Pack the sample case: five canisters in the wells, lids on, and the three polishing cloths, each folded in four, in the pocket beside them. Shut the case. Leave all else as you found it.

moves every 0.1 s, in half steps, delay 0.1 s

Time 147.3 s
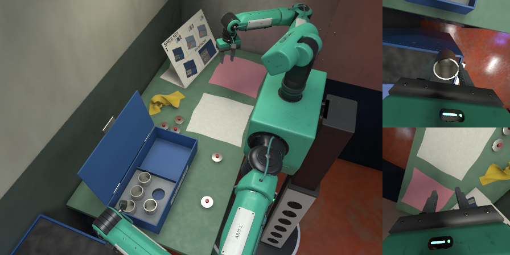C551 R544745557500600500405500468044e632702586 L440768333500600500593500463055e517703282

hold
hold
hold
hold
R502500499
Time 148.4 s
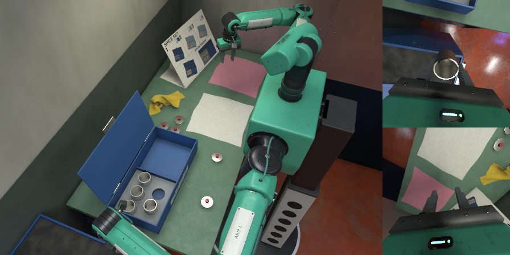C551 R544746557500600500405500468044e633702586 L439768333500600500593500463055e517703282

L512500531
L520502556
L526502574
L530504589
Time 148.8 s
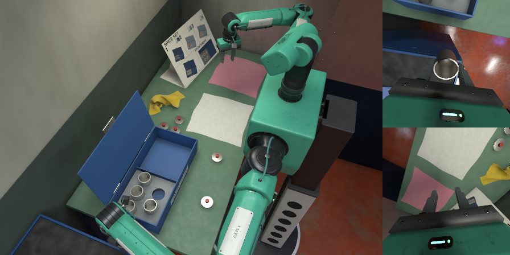C551 R544745557500600500405500468044e633702586 L442769339500600500593500463055e515703283

L531506593
Re498502501 L534506596e447488530
L533504595
L531502593
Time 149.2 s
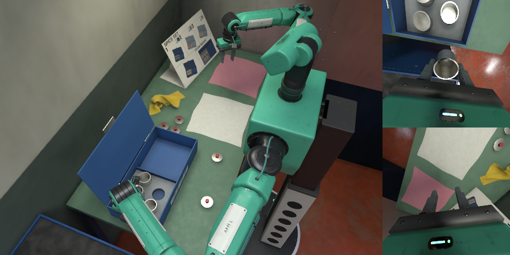C551 R544746557500600500405500468044e633702586 L448771360500600500593500463055e505702288

L534506593
L532506595
L532506595
L530508589e435492563
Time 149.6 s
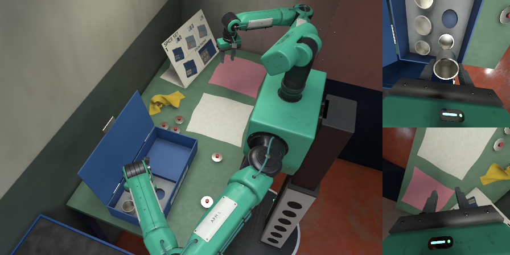C551 R544746557500600500405500468044e633702586 L454772378500600500593500463055e492700297

L530512581e439490562
L522522562
L517534543
L513542528
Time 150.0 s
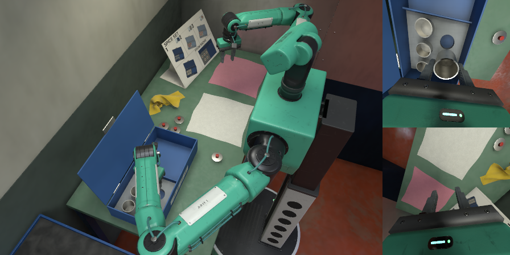C551 R544746558500600500405500468044e633701586 L460775398500600500593500463055e480699310

L509540518
R502498499 L508530509
L505518506
L504508502
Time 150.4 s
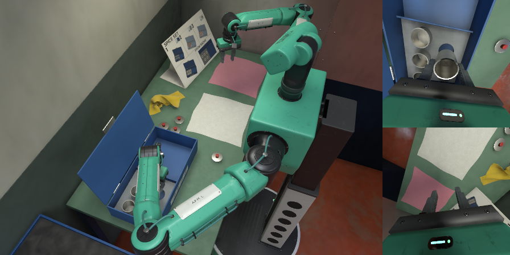C551 R544746557500600500405500468044e633701586 L462784403500600500593500463055e475702315

L503502500
hold
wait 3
L500498497
hold
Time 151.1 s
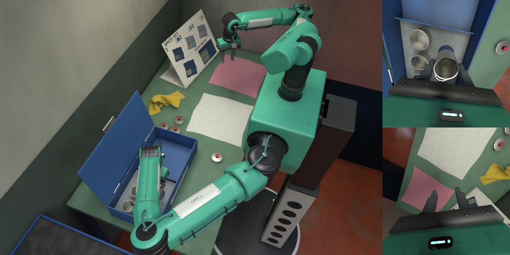C551 R544746558500600500405500468044e633701586 L462785404500600500593500463055e475703316

hold
hold
L502502499
L502508499
L503516497
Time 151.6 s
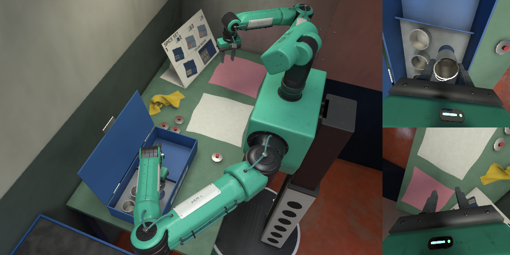C551 R544746558500600500405500468044e633701586 L462786403500600500593500463055e475703316

L502524496
L500526497
L502526499
L504524499
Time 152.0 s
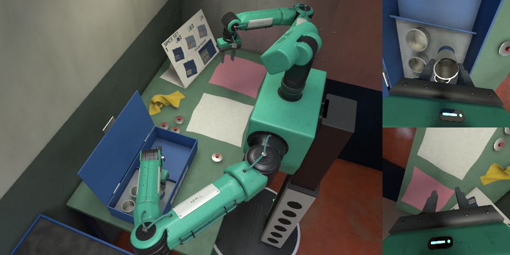C551 R544746558500600500405500468044e633701586 L462790403500600500593500463055e474705316

L502524499
L502518499
L502512499
L500504497
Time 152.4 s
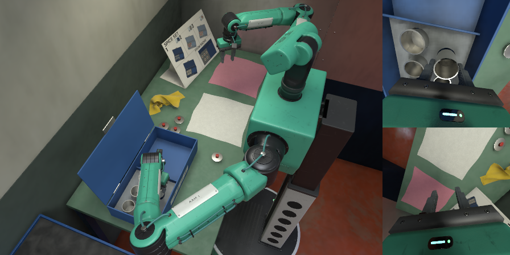C551 R544746558500600500405500468044e633701586 L462796403500600500593500463055e474708317

hold
L502498499
hold
hold
L502502499e495494507
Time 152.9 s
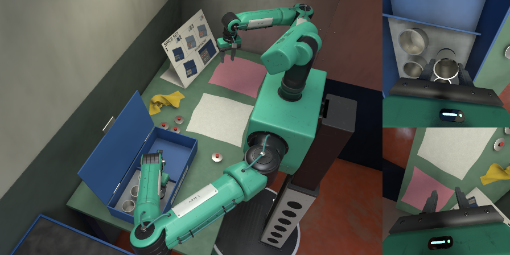C551 R544746558500600500405500468044e633701586 L462797403500600500593500463055e474708318

L502506499
L502510499
L502514499
L502516499
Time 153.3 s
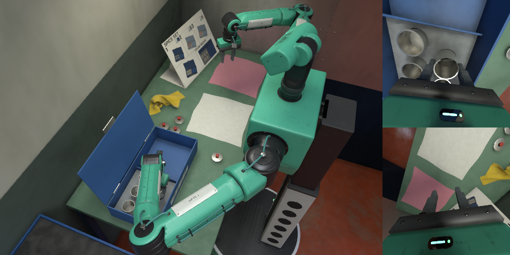C551 R544746558500600500405500468044e633702586 L462799403500600500593500463055e473708318

L504516499
L503516500
L502514499
L502512499
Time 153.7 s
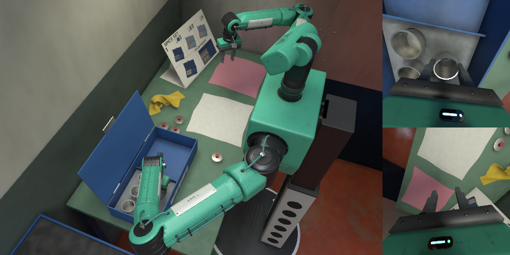C551 R544746558500600500405500468044e633702586 L462803403500600500593500463055e473709319

L502508499
hold
hold
L502500499500500500517
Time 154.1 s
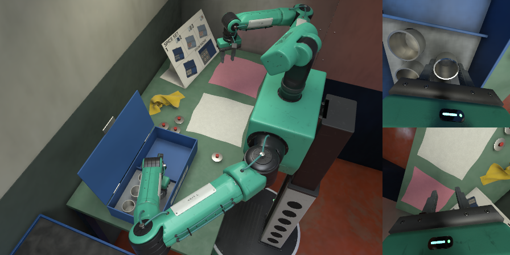C551 R544746558500600500405500468044e633702586 L462804403500600500593500463055e472710320

hold
hold
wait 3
R502494499 L500496497
R502482499e494484502 L500484497e498484501
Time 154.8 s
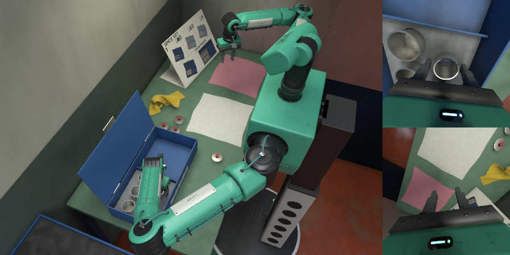C551 R544746558500600500405500468044e633702586 L462804403500600500593500463072e472710320

R502466499e494466502 L502466499e498466504
R503452497e494456502 L502452499e498456501
R503446497e494456502 L503446497e500454500
R502450499e494458502 L502450499e498456501
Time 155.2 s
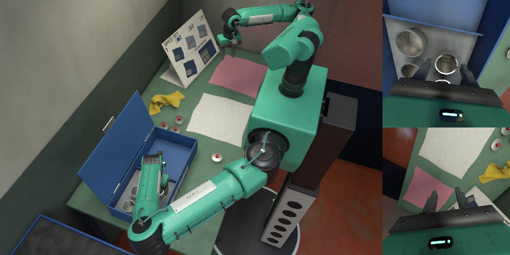C551 R544739558500600500405500468044e633696586 L462798403500600500593500463072e472704320

R500456497e494458502 L502456499e497458503
R500458497e494458502 L502458499e498460504
R502462499e496458501 L502464499e498462504
R503472497e497462500 L502474499e497468505
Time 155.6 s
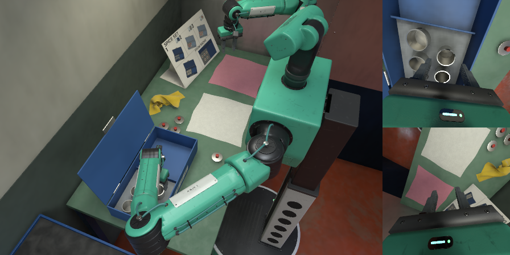C551 R544729558500600500405500468044e633687586 L462787403500600500593500463072e473694319

R503488497
hold
hold
hold
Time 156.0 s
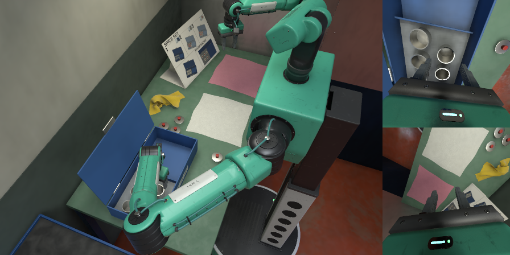C551 R544726557500600500405500468044e633682586 L462785403500600500593500463072e472690320

hold
L513498497500500500493
L527498496
L548498492501500502493
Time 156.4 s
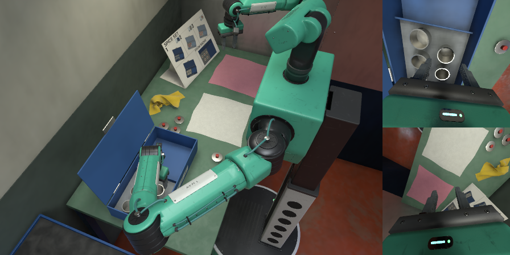C551 R544726558500600500405500468044e633682586 L463784403500600500593500463064e472690320

L566498490
L579498490500500500493
L584498489e505506493
L585498491500500500493e503508497
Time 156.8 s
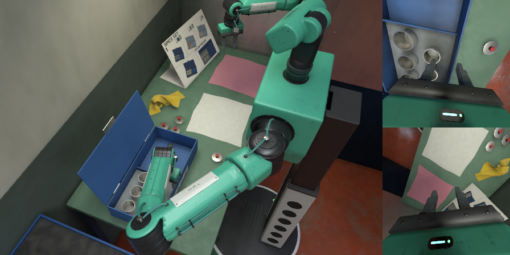C551 R544726558500600500405500468044e633682586 L474784402500600500593500463050e475692317

L585498491e503514500
L584502489500500500497e501518502
L579504490
L572514491
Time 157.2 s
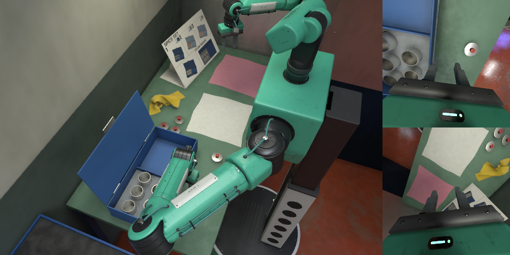C551 R544726558500600500405500468044e633682586 L494785400499600500593501463040e475695316

L562526491
L552536491
L548540492
L543542493
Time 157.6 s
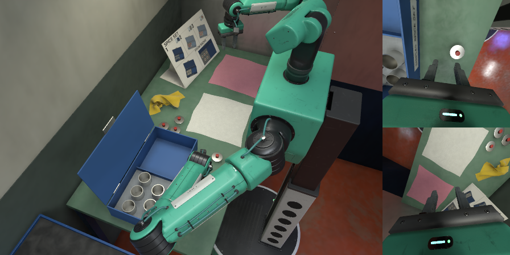C551 R544726558500600500405500468044e633682586 L508790398499600500593501463040e475702318

L538538493e500532516
L529528495e497520513
L517518496
L509508498
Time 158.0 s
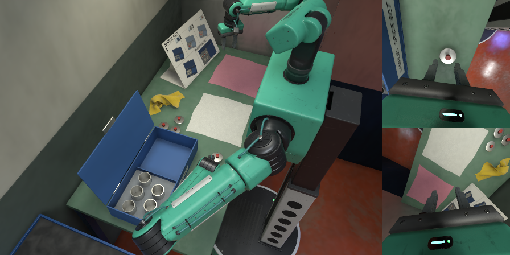C551 R544726558500600500405500468044e633682586 L515798397499600500593501463040e475710321

hold
hold
L502506496
L502516496
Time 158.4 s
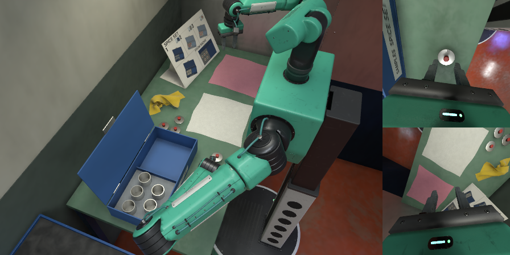C551 R544726558500600500405500468044e633682586 L517799397499600500593501463040e475711322

L502526496
L501534494
L501538494
L501536494
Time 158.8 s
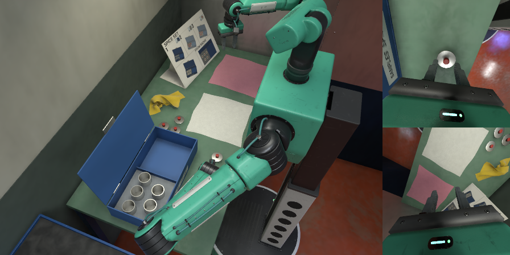C551 R544726558500600500405500468044e633682586 L516805397499600500593501463040e476713322

L499528496
L500520497
L503510497
hold
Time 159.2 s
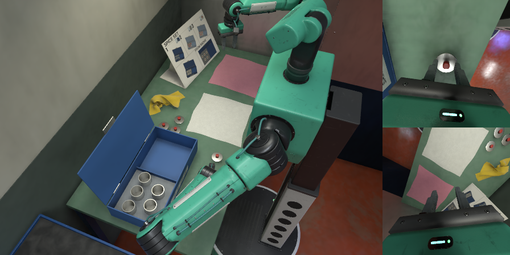C551 R544726558500600500405500468044e633682586 L516812396499600500593500463040e477716323

hold
hold
L500498500500500500493
hold
L500500497500500500493
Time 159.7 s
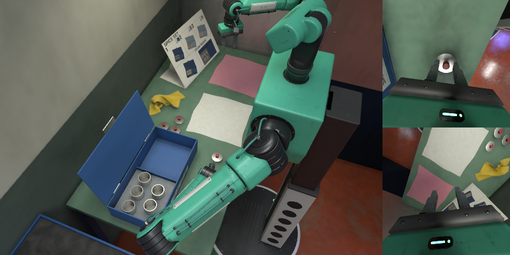C551 R544726558500600500405500468044e633682586 L516812396500600500593500463033e477717323

hold
L502498499500500500493
L502498499
L502500499500500500493
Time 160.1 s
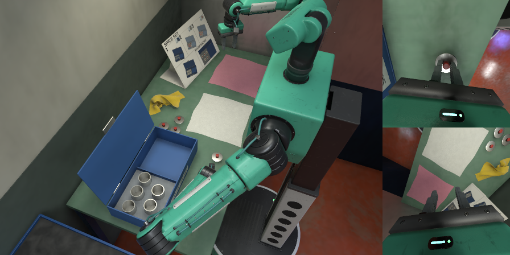C551 R544726558500600500405500468044e633682586 L516812396500600500593500463020e477716323

hold
L502500499500500500493
hold
hold
L502500499500500500504
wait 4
L499492498
L497480500e493484498
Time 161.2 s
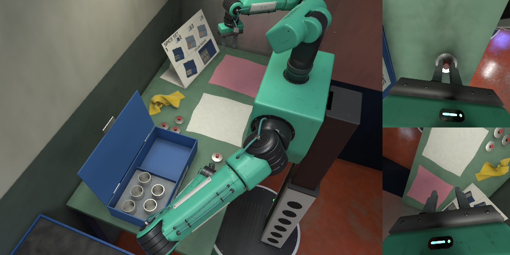C551 R544726558500600500405500468044e633682586 L516812396500600500593500463016e477716323

L496464501e492476493
L491450502e494470489
L480442501e494460487
L470438501e496454483
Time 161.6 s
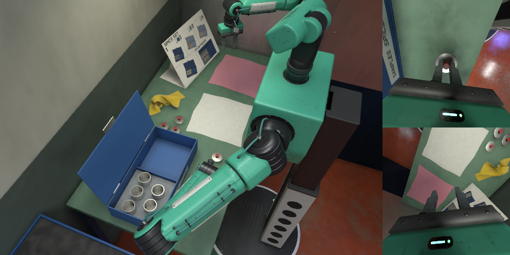C551 R544726558500600500405500468044e633682586 L515805396500600500593500463016e476712322

L459438500e500448477
L448440496e505442471
L442442495
L439446495
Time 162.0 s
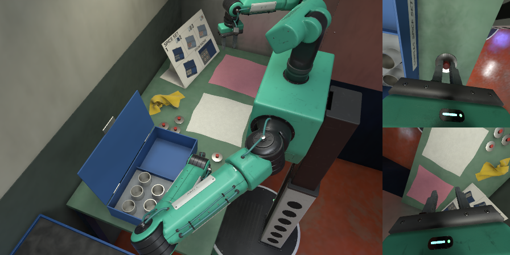C551 R544726558500600500405500468044e633682586 L504790396500600500593500463016e476701316

L433458493
L427472489
L419484486
L419492483
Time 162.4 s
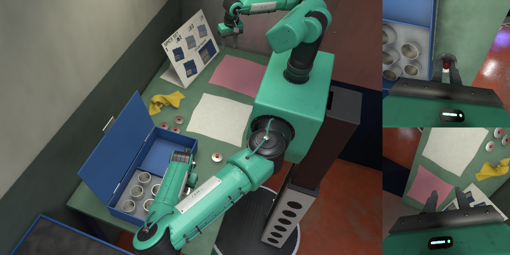C551 R544726558500600500405500468044e633682586 L489782395500600500593500463016e480692310

L417494482e507480489
L418494484e500480497
L418494484
L415492484
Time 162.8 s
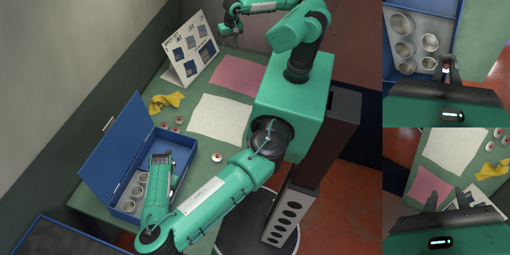C551 R544726557500600500405500468044e633682586 L473781392500600500593500463016e481688308

L418492484
L419494483
L418494484
L418494484
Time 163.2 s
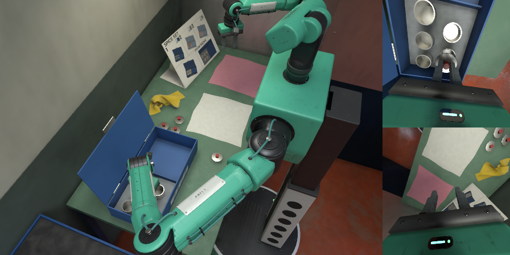C551 R544726557500600500405500468044e633682586 L452779388500600500593500463016e481686308

L423494485e484490518
L430494487
L447494489
L468496492
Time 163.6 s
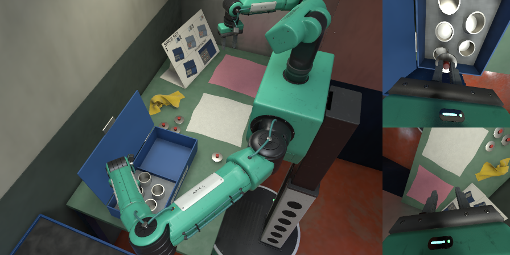C551 R544726557500600500405500468044e633682586 L437778385500600500593500463016e478685311

L486496496
hold
L502498499
hold
L502500499
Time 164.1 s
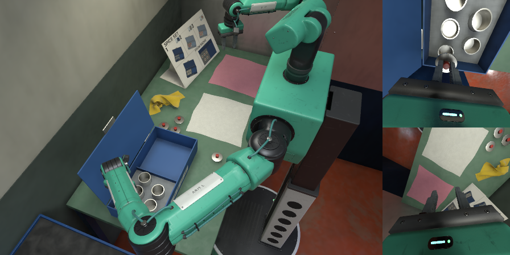C551 R544726557500600500405500468044e633682586 L432778384500600500593500463016e477685312

L502508499
L502516499
L501528502
L501536502
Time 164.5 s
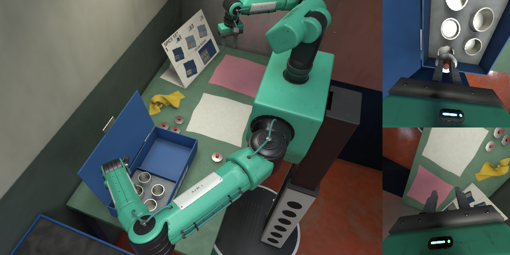C551 R544726557500600500405500468044e633682586 L432781385500600500593500463016e477686313

L502540499
L502538499
L502534499
L502532499
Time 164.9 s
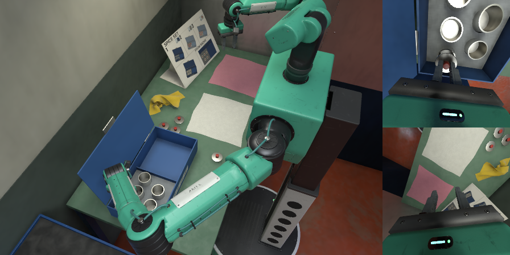C551 R544726557500600500405500468044e633682586 L432789385500600500593500463016e475689315

L502522499
L502514499
L502510499
L502510499
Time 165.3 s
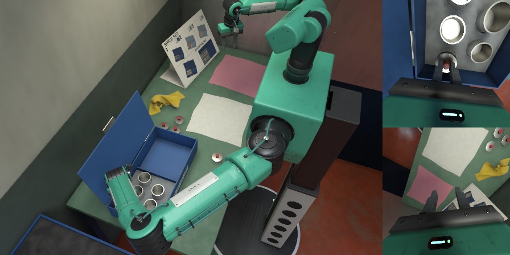C551 R544726557500600500405500468044e633682586 L432794385500600500593500463016e474692317

L502510499
L502510499
L503506500
L503504500
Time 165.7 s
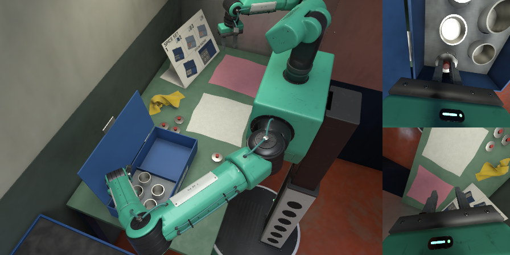C551 R544726557500600500405500468044e633682586 L432797385500600500593500463016e474693318

hold
L502502499
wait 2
L502504499
hold
L502506499
L503510497
L503512497
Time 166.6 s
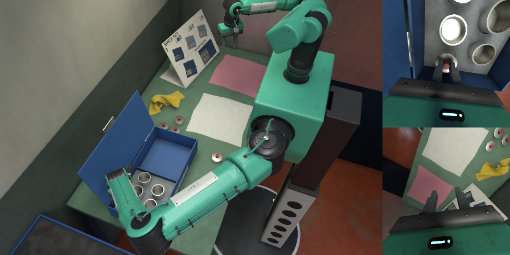C551 R544726558500600500405500468044e633682586 L432797385500600500593500463016e474693318

L503512497
L503512497
L503512497
hold
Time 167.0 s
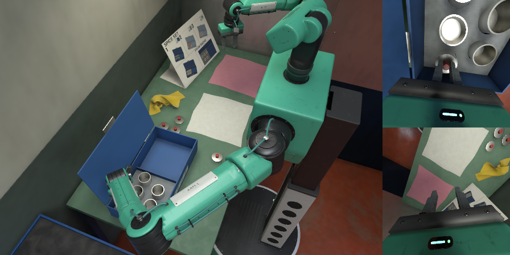C551 R544726558500600500405500468044e633682586 L432798385499600500593500463016e474693318

hold
L503508497
L503506497
L503502497
L503500497e495494507
L503496497
L503492497
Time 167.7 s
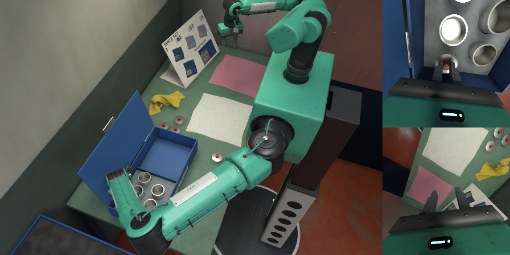C551 R544726558500600500405500468044e633682586 L432798385500600500593500463016e474693318

L502488499
L502488499
L502492499
L502494499
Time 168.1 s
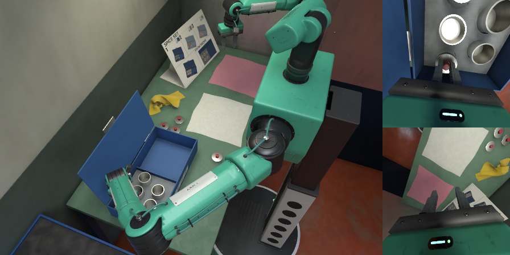C551 R544726557500600500405500468044e633682586 L432796385500600500593500463016e474692318

hold
hold
hold
L503494500
L503492500
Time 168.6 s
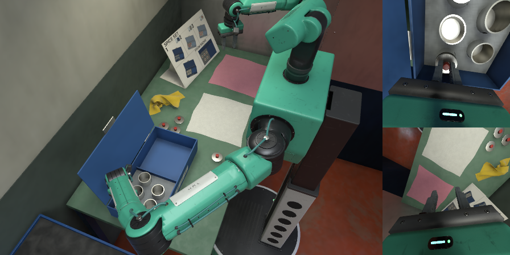C551 R544726557500600500405500468044e633682586 L432796385500600500593500463016e474692318

L502488499
L502484499
L502486499
L502492499
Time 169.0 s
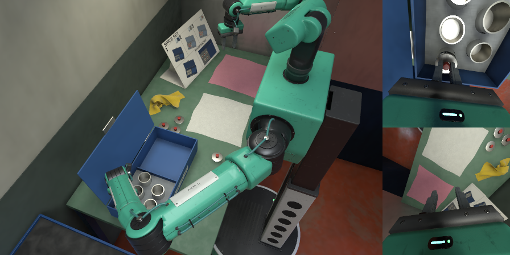C551 R544726557500600500405500468044e633682586 L432793385500600500593500463016e474691317

L502494499
hold
hold
hold
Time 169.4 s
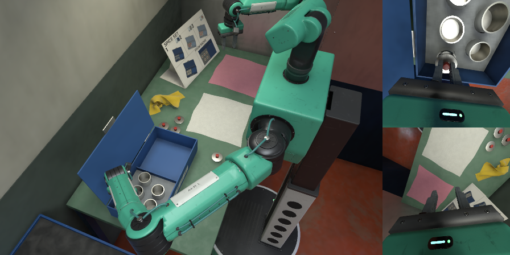C551 R544726557500600500405500468044e633682586 L432792385500600500593500463016e475690316

L502502499
L502504499
L502506499
L502508499
L502510499
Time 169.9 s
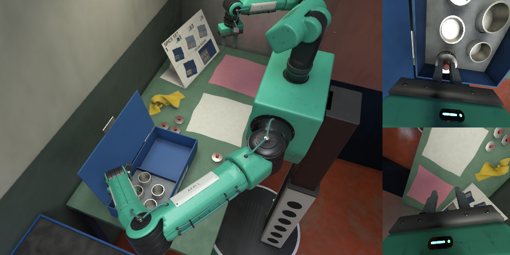C551 R544726557500600500405500468044e633682586 L432793385500600500593500463016e474691317

L502510499
L503510500
L503510500
L502506499
